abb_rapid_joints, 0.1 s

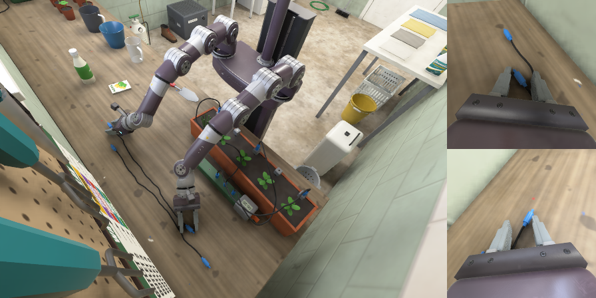R joints -9 85 2 45 -75 51 -61, 699 -259 898, 45 -69 -57, -84 -54 0, 44. L joints -1 84 13 29 -75 45 -71, 718 334 898, 47 67 -57, 82 -58 0, 43. Torso joints 772. Base. Camera 794 479 1700, -44 -32 -84, -71 69 10
T_ROB_R: MoveAbsJ [-8.8,85.3,1.6,45.1,-75.2,50.7,-60.9], vmax, fine, tool0;
T_ROB_R: g_MoveTo 44.1;
T_ROB_L: MoveAbsJ [-0.6,83.7,13.3,29.2,-74.7,44.5,-71.4], vmax, fine, tool0;
T_ROB_L: g_MoveTo 43.0;
Set_torso [772.3];
Set_base [0.0,0.0,0.0];

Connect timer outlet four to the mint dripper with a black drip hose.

T_ROB_R: MoveAbsJ [-8.7,85.5,1.5,44.8,-75.0,50.5,-61.1], vmax, fine, tool0;
T_ROB_R: g_MoveTo 44.0;
T_ROB_L: MoveAbsJ [-0.5,83.9,13.1,29.1,-74.6,44.5,-71.7], vmax, fine, tool0;
Set_base [0.0,-0.1,0.0];
